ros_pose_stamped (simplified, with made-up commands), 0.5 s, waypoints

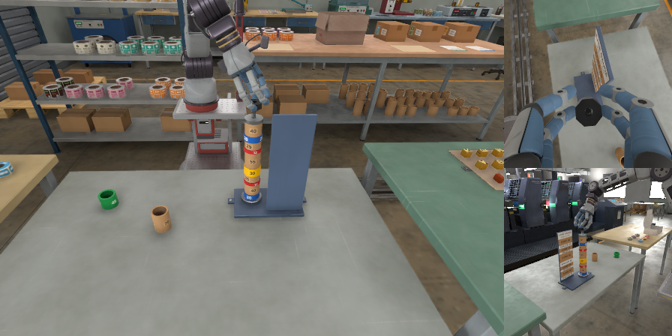R 903 233 1093, 9 48 -87, 98 -18 0, 33, tips 19 -24 146, 18 24 146, -18 26 147, -18 -25 147. Base. Camera 1618 167 1368, -82 6 -57, 5 100 2
pose: {position: {x: 0.9034, y: 0.2329, z: 1.0926}, orientation: {x: -0.742, y: -0.621, z: -0.196, w: 0.162}}
gripper: {position: 0.0328}
thumb: {thumb_x: 0.0187, thumb_y: -0.0244, thumb_z: 0.1464}
index: {index_x: 0.0184, index_y: 0.0244, index_z: 0.1463}
middle: {middle_x: -0.0184, middle_y: 0.0264, middle_z: 0.1472}
ring: {ring_x: -0.0184, ring_y: -0.0254, ring_z: 0.1467}
base: {forward: 0.0000, left: 0.0000, turn_left: 0.000}

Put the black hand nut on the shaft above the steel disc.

pose: {position: {x: 0.9034, y: 0.2328, z: 1.0874}, orientation: {x: -0.742, y: -0.620, z: -0.196, w: 0.163}}
gripper: {position: 0.0333}
thumb: {thumb_x: 0.0187, thumb_y: -0.0246, thumb_z: 0.1464}
index: {index_x: 0.0184, index_y: 0.0247, index_z: 0.1464}
middle: {middle_x: -0.0184, middle_y: 0.0104, middle_z: 0.1432}
ring: {ring_x: -0.0184, ring_y: -0.0112, ring_z: 0.1429}
base: {forward: 0.0000, left: 0.0001, turn_left: 0.000}
